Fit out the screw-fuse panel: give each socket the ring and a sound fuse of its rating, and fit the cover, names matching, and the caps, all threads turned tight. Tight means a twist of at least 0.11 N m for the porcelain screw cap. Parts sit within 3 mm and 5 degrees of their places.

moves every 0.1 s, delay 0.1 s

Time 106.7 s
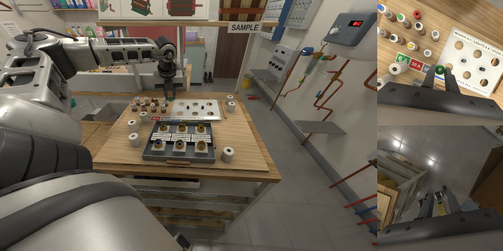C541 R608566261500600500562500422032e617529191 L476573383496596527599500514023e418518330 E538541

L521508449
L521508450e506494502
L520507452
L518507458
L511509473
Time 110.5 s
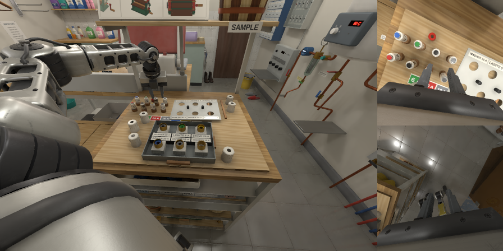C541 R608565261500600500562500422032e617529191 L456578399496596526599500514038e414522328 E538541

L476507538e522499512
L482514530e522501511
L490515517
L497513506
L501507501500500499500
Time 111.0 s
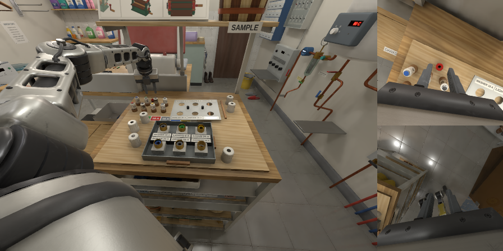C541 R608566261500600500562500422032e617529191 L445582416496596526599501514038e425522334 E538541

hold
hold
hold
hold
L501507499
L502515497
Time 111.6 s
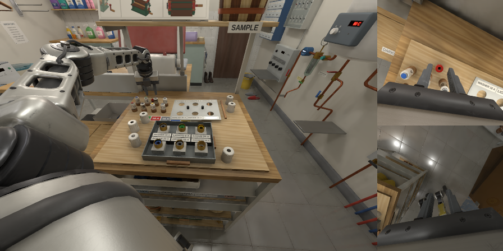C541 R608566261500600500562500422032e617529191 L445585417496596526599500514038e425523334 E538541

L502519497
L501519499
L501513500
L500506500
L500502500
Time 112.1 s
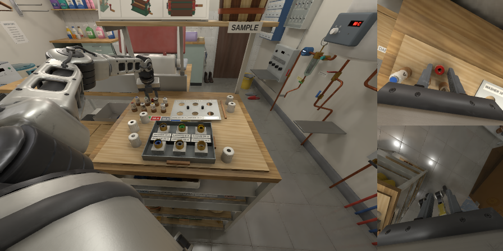C541 R608566261500600500562500422032e617529191 L445594416496596526599500514038e425526335 E538541

hold
hold
L500500500501500501462
hold
L500500500500499500500
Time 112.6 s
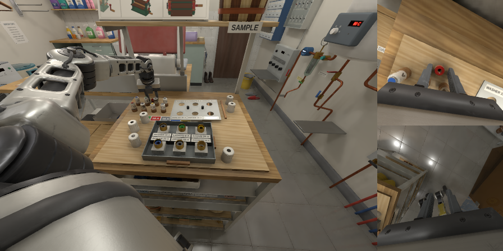C541 R608566261500600500562500422032e617529191 L445594416496596526599500514038e425526335 E538541

hold
hold
hold
L500491500
L500480499
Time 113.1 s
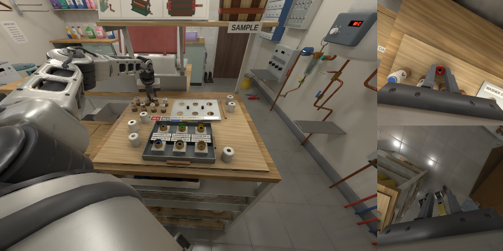C541 R608566261500600500562500422032e617529191 L445594416496596527599500515022e425526335 E538541

L502470496
L506466492
L514472479
L522481467
L527490461
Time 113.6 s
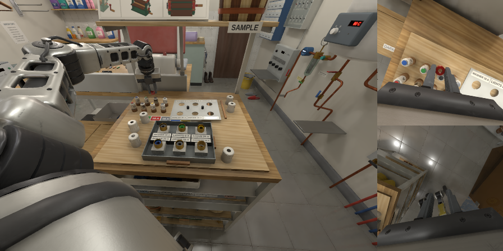C541 R608566261500600500562500422032e617529191 L450579409496596527599500515022e420521332 E538541

L529496459e485499490
L529499458e489498492
L529500457
L529501457
L529501458
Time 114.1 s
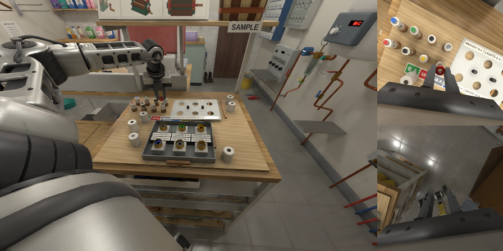C541 R608565261500600500562500422032e617529192 L466576386496596527599500515022e412521327 E538541

L529501458
L530501458
L530501458
L529500458e514488507
L529500459e518485508
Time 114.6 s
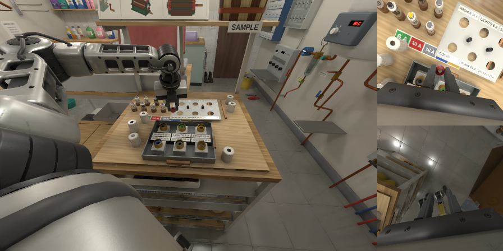C541 R608565261500600500562500422032e617529192 L482576363496596527599500515022e415519328 E538541

L529500459
L529500458
L529500458
L529501458
L529501459e540483508
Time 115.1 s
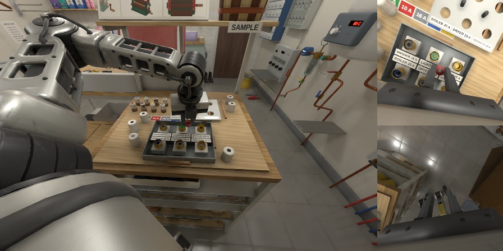C541 R608566261500600500562500422032e617529192 L498576340496596527599500515022e428512334 E538541

L525503465e538485505
L520506472
L512509483
L504509494
L500506499
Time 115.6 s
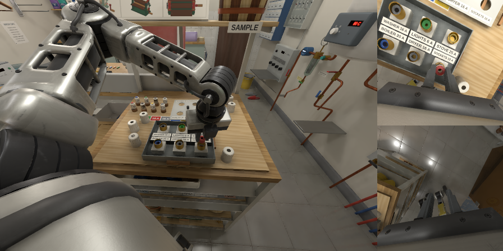C541 R608566261500600500562500422032e617529192 L509579325496596526599500515022e447506337 E538541

hold
hold
hold
L500505501
L500510501
L500509500
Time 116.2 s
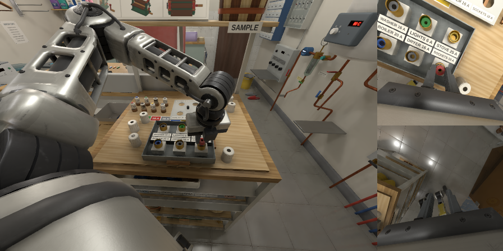C541 R608566261500600500562500422032e617529192 L509582325496596526599500515022e448507337 E538541

L501504500
L500501500
hold
L500500500
hold
L500500500500500500510
hold
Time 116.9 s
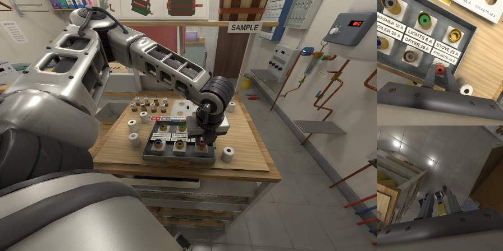C541 R608566261500600500562500422032e617529191 L509584325496596526599500515022e448509338 E538541

hold
hold
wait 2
L497493503
L491486507499499500500
L478486517497497500500
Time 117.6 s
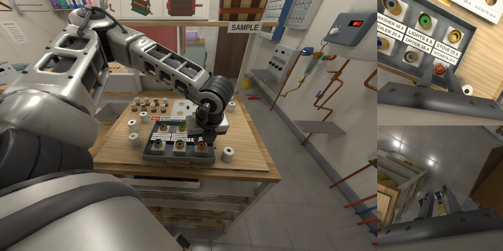C541 R608566261500600500562500422032e617529191 L508583325496596526599500515032e447508337 E538541

L465491527497495499500
L459496532497494499500e445514486
L459498533496494500503
L459499533496495500500
L459500533497495499500
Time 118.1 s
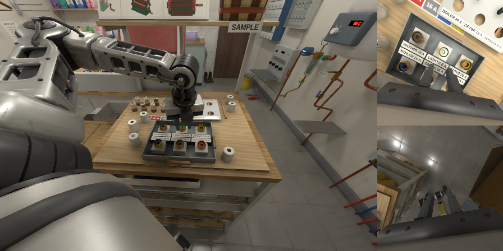C541 R608565261500600500562500422032e617529192 L491578340495598520597500524032e422514331 E538541

L459500533497494499500
L459500533497494500500
L459500533497495500500
L459500533497495499500
L459500533497494499500
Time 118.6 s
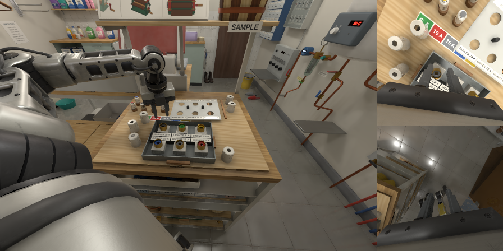C541 R608565261500600500562500422032e617529191 L467578358496599512594500534035e404526321 E538541

L460500534497494499500
L460500533497495499500
L459500533497495499500
L460500533497494499500
L461499533497495499500
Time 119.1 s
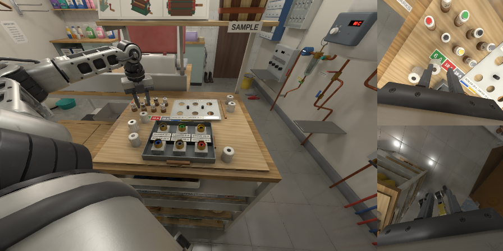C541 R608565261500600500562500422032e617529192 L444578376498600505590500543035e401530318 E538541

L464499532498495499500e511490509
L468501528498496499500e512489510
L480503518499498499500e509494508
L492506508500499500500e505497504
L499504503e501500501
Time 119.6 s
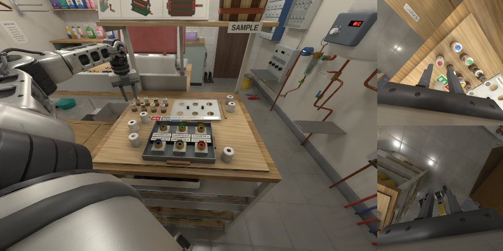C541 R608566261500600500562500422032e617529191 L426579391500600500586500551035e406526322 E538541

hold
hold
hold
L501507500
L501514500
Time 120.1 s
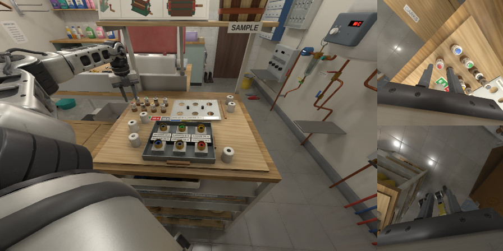C541 R608566261500600500562500422032e617529191 L426580392500600500586500551035e406526322 E538541

L500518500500499500500
L500518500
L500512500
L500505500
hold
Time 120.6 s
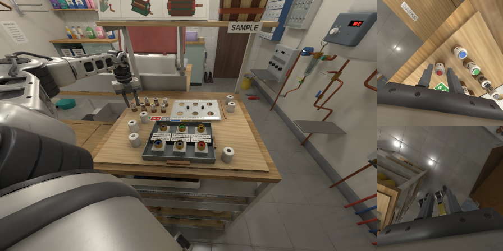C541 R608566261500600500562500422032e617529191 L426588392500600500586500552035e406528323 E538541

hold
L500500500500500500465
hold
hold
hold
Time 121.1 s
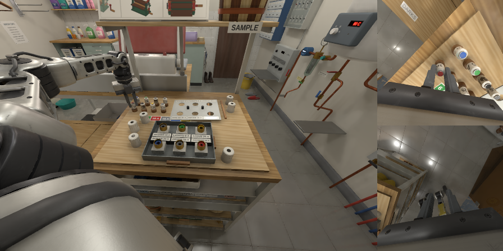C541 R608566261500600500562500422032e617529191 L426589392500600500586500552021e406528323 E538541

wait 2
L500490500
L501479499
L506469495
L512464490
L523470481
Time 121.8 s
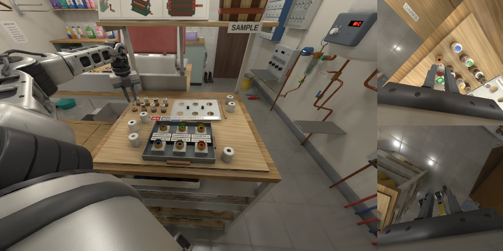C541 R608566261500600500562500422032e617529191 L427580391500600500586500552021e405527322 E538541

L534481473
L539490469
L541496467
L541500466
L541502467
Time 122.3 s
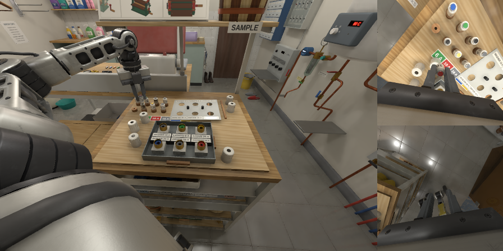C541 R608566261500600500562500422032e617529191 L447570375499600501586500552021e402528319 E538541

L541503467
L542503466
L542503466e511489508
L541503467
L541502467
